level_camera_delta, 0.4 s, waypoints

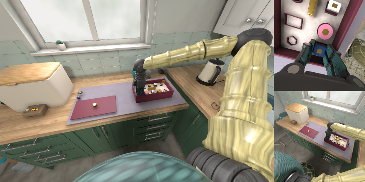R 24 500 529, 0 100 0, 21 0 -98, 37. Base. Head -20 42. Camera 583, 0 67 74, 100 0 0

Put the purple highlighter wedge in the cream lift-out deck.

R492457501500500500500 B500500500
